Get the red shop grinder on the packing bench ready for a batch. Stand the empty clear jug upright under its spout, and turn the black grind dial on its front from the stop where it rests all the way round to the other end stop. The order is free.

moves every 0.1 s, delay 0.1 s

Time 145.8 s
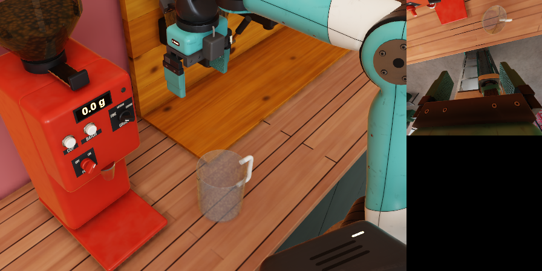C544 R499612397500600500572500569094e561565350

hold
R502504503500498501500
R504510508500495501500
R508518515501491502500
R510525520501488504500
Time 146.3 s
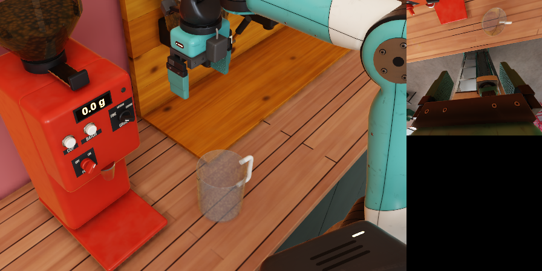C544 R501615400499600500568501573094e562565350

R514530524500485506500
R515534526500484506500
R515534525500484506500
R515533524500484507497
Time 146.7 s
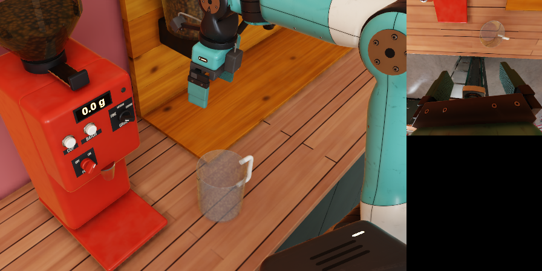C544 R507629410491600499550506587094e563565353

R516534524500484507500
R516534523500484507492
R516534522500484508500
R516535522499484508492
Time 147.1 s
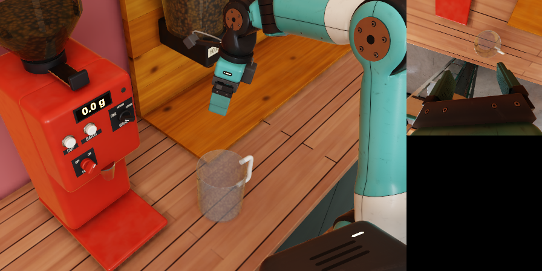C544 R514646422479598494523511597083e562568364

R517535522500484508500
R517535520500484508492
R518535519500484508500
R517536520500484508493
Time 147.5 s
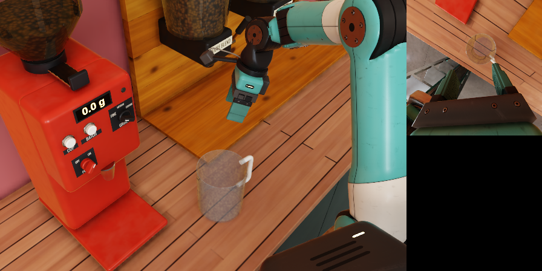C544 R521660430470595487500513599067e563571375

R517535518500485508500
R518536517500485509495
R519537517501484509500
R520537517501484509500
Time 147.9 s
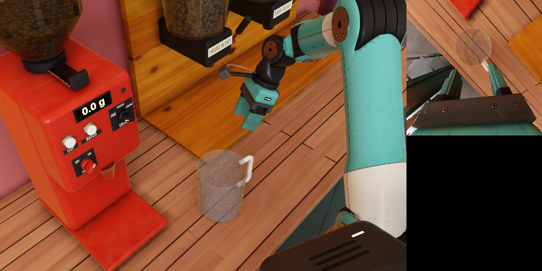C544 R529676438462590479475512596055e566580392

R519536516501485509500
R519536514501485509500
R517533512502487508500
R515528510502489506500
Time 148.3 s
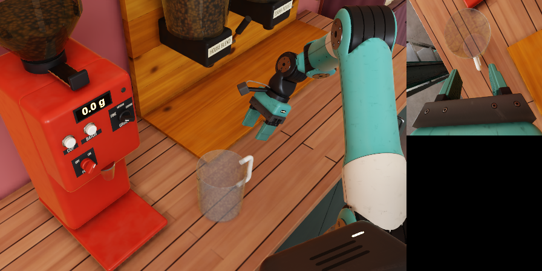C544 R537692444455585471452505588055e572594407

R512521507501491505500
R508514504501494503500
R504507502
R501503500500499501500
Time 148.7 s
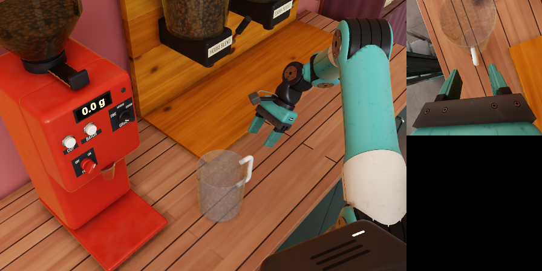C544 R542700447454582467442500581055e576604414

hold
R500499500
hold
R499505500
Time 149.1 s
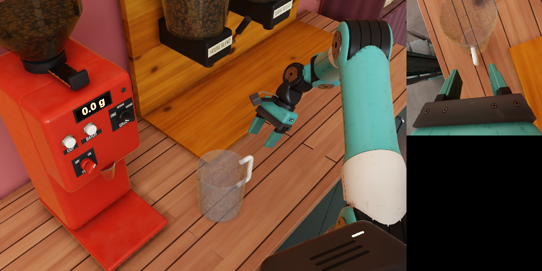C544 R542700447453582466442500581055e577605415

R497513499500500499497
R493524497500499499500
R489534494500498500487
R488536492
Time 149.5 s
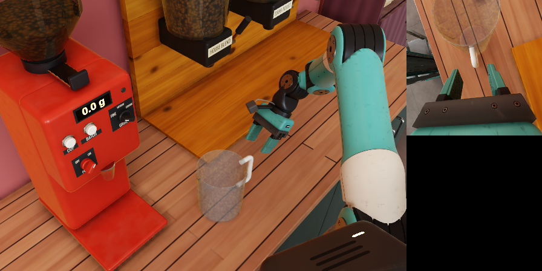C544 R540708446454582466441500580041e575608417

R488534492500499500495
R491526493
R494519495
R497510497
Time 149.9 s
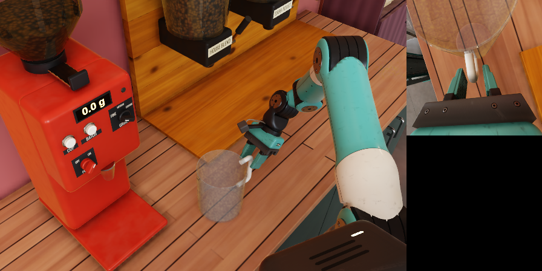C544 R535722443454582465440500580034e571617421

R498505499
hold
R500499500501500500476
hold
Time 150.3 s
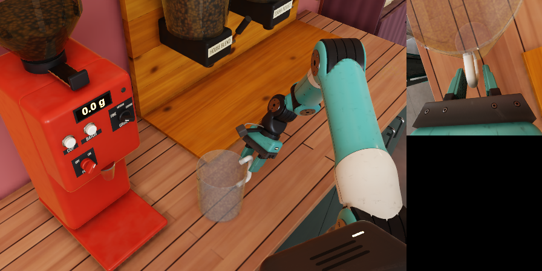C544 R535724443454582465440500580034e571619422

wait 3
R500500500500500500496
R500500500500500500504
hold
hold
R498491498500501500505
R495481495500502500500
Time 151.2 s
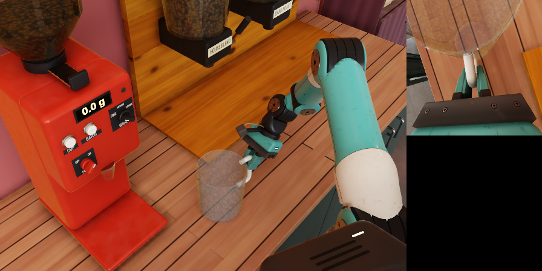C544 R535723443454582466440500580013e571619422

R487473486500506501500
R480471478499511501500
R472474470499514501500
R466482467499514501500
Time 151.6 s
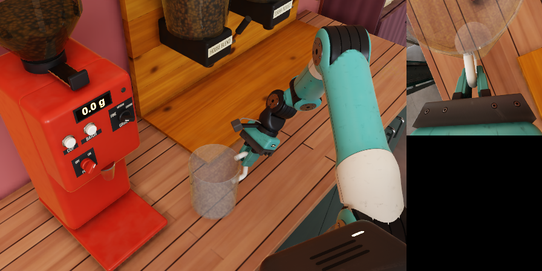C544 R529713437451582471448500585014e568607416

R462488465499513501500
R460492465499513501500
R459496466499514501500
R459498468500514500500
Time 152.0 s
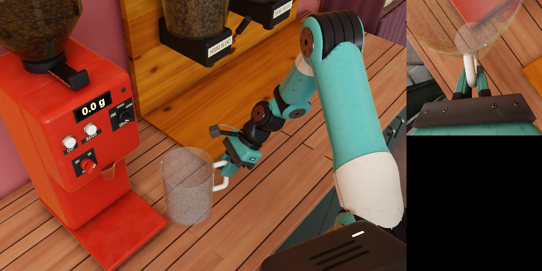C544 R513708422446582482468500595014e558597408

R458500469500513500500
R458500471500512501500
R457501473499513502500
R456502474499513501500
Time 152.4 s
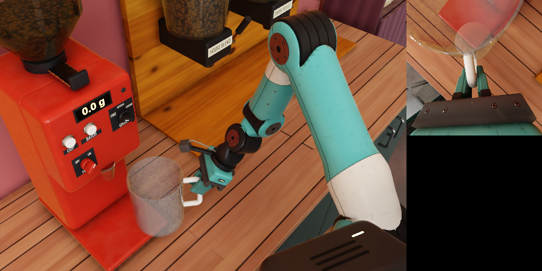C544 R495708409444583494488500599014e542594399

R461502480500510501500
R465501486500507501500
R475501493
R484500497500501501500
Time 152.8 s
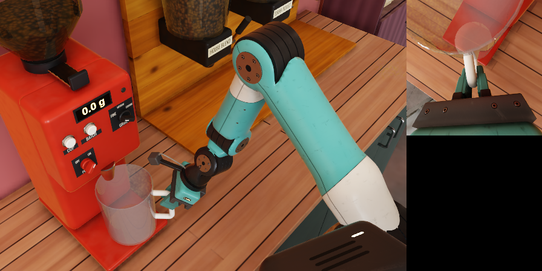C544 R478709400443582503505500600014e527595388

R493499499
hold
hold
R497504503
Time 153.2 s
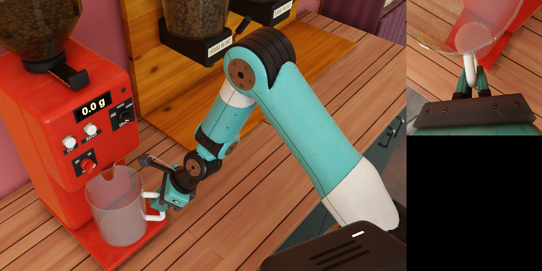C544 R473709399443582503506500600014e524595386

R495508505
R495509505
R497509503
R498508502
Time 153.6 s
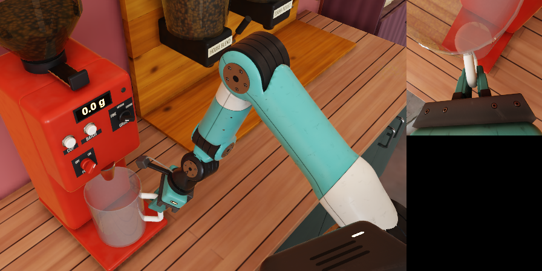C544 R472713401443582503506500600014e523598388

R499505500500500501500
R500502500
hold
hold
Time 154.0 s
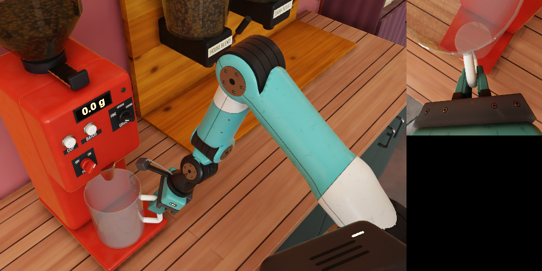C544 R471715401442582503505500600014e522601389

R500500500
R500500500500500499528
hold
hold
hold
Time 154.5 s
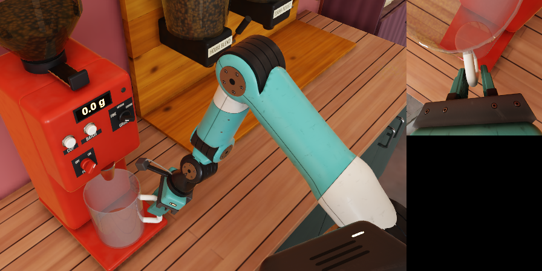C544 R471715401443582503505500600039e521601389

hold
hold
R506494500
R513485499
R521474499
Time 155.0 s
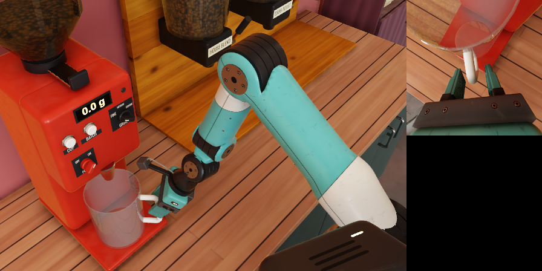C544 R473713401443582503505500600042e522600389

R523466499502501501500
R518461502508502502500
R509462505513503502500
R502467506516504503500
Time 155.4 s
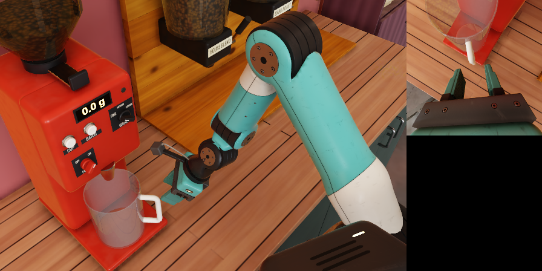C544 R481698401442580511508492599042e533587384

R498471507517504503497
R496473508518503504500
R496472508518503504500
R496474507517503504500
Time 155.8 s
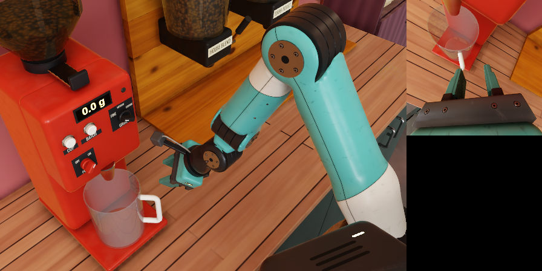C544 R481685405438571534514467593039e536578372

R495474507518503504495
R495475507518503504500
R494473506518502505500
R494473506517501505500
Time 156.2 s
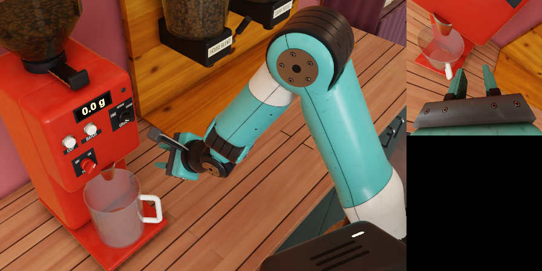C544 R478674408436555554520445581034e537575363

R492472505518501505496
R490473502518500505500
R488473499517499505500
R485472496517498505500
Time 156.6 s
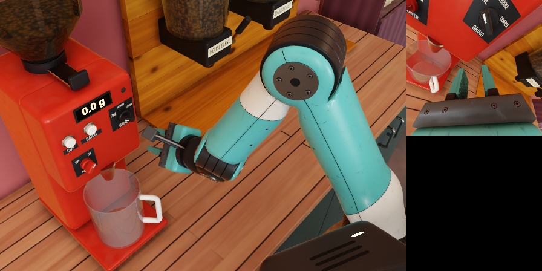C544 R475661409433534566525427564030e533575357

R483473494517497505500
R485477495515498505500
R486481495513498504500
R490487495509499503500
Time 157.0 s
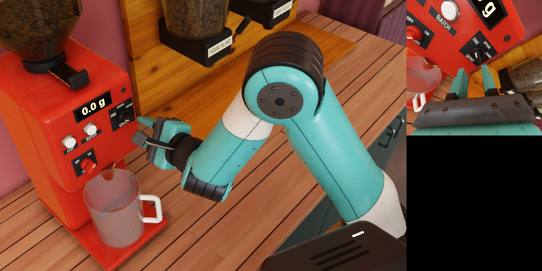C544 R468650407428514568528416546030e527578352

R494492497505499502500
R497496499503499501500
hold
hold
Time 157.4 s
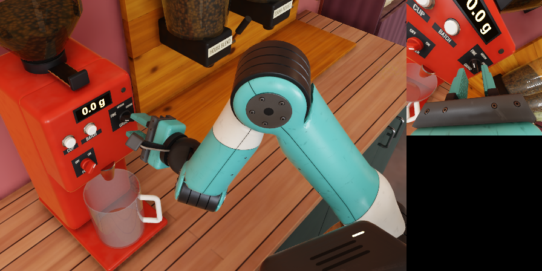C544 R466647406427507568530413540030e523580350

R500500500
R499500501500501500497
R495500506502501502500
R490499511503500504497
R488500512503500504500
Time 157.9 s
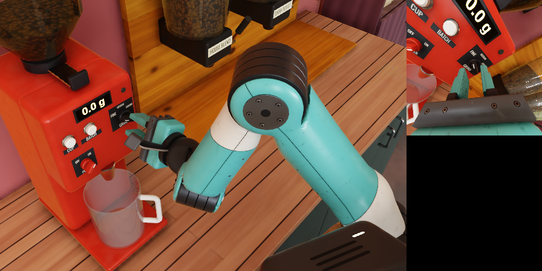C544 R465647407428505569531413539027e521582351

R490499510
R493500506501500501500
hold
hold
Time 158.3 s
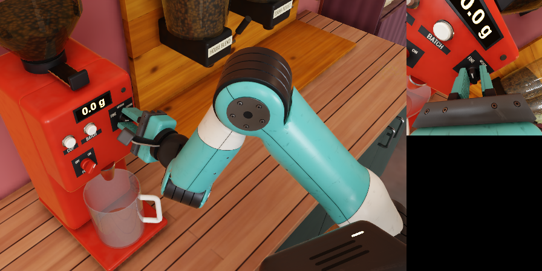C544 R461647411427500569535414536024e518585354

R501500500500500500476
hold
hold
hold
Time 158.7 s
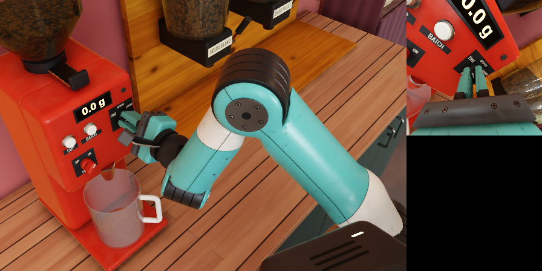C544 R461647411427500569535414537009e518585354

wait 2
R500499500494500506500
R500499500486500513500
R500499500478500521500
R500499500471500527500
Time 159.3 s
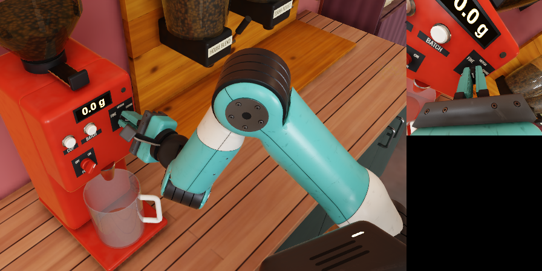C544 R461647411427500569542421545010e518585354

R500499500467500532500
R500499500465500534500
R500499500464500534500
R501499500464500534500
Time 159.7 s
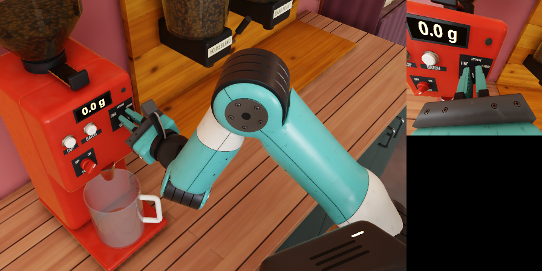C544 R460647411427500569567475570010e517585354

R501499500465500533500
R501499500466500532500
R501499500468500530500
R501499500471500528500
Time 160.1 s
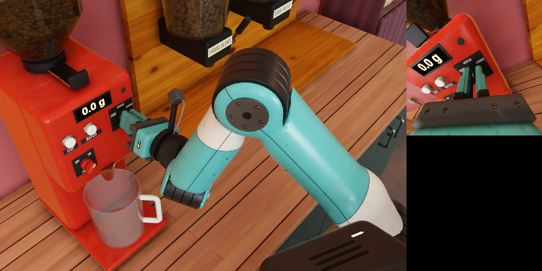C544 R460647411427500569561545565010e518585353

R501499500476500523500
R501499500481500519500
R501499500486500513500
R501499501491500509500
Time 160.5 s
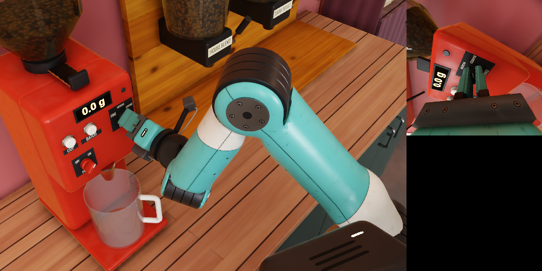C544 R460647411427500569538583540010e518585353

R501499501496500505500
R501499500496500504500
hold
hold
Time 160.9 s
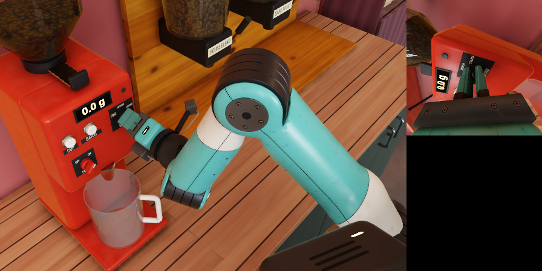C544 R460647411427500569534587536010e518585353

R501499501498500502520
R502499500500500500523
R506500494
R512500487499500500510
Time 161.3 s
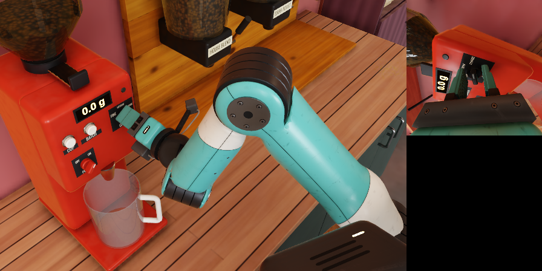C544 R461647411427500569535586536033e518585354

R517498482495501496500
R520497480491502492507
R521496480489501489500
R518497482488500487500
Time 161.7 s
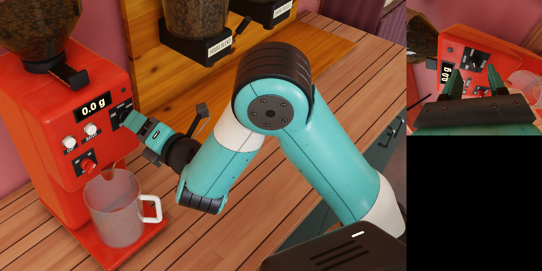C544 R468646404429509570541586530050e526578348

R516495485489499488500
R512495490491499491500
R508497494493499493500
R505497495495499495500
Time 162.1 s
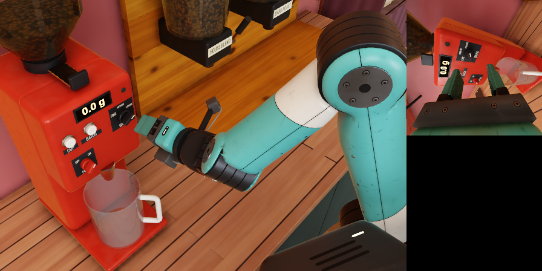C544 R475644397432532566555582517050e548567345

hold
R501499499
hold
hold
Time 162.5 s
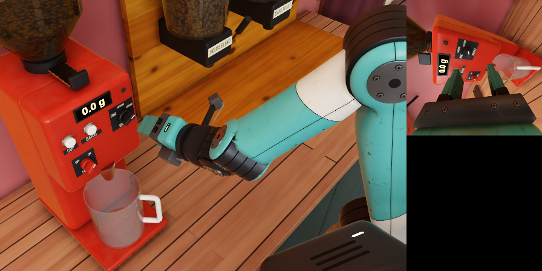C544 R476644396433538564558580514050e553566344

hold
hold
hold
hold
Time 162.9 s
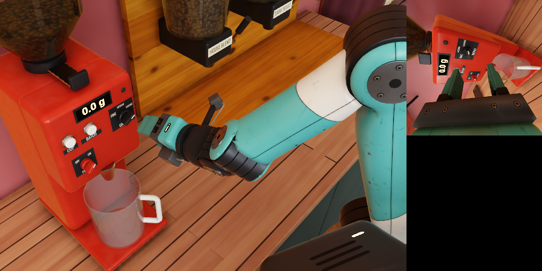C544 R476643396433538564558580514050e553566344

hold
hold
hold
hold
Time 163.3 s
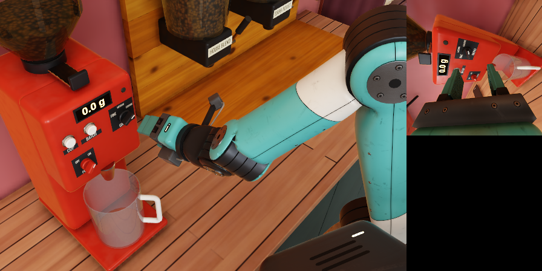C544 R476644396433538564558580514050e553566344

done
